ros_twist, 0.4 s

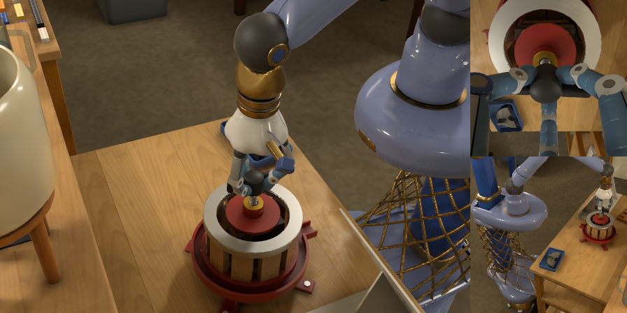R 559 164 230, 0 0 -100, 86 -51 0, 24, tips 0 -22 146, 15 8 146, -18 11 146. Base. Camera 851 703 843, -32 -66 -68, -91 41 3

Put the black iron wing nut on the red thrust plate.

twist: {linear: {x: -0.003, y: 0.003, z: -0.024}, angular: {x: 0.00, y: 0.00, z: 0.00}}
gripper: {position: 0.009}
thumb: {thumb_x: 0.000, thumb_y: 0.000, thumb_z: 0.000}
index: {index_x: 0.000, index_y: 0.000, index_z: 0.000}
middle: {middle_x: 0.000, middle_y: 0.000, middle_z: 0.000}
cmd_vel: {linear: {x: 0.000, y: 0.000}, angular: {z: 0.000}}
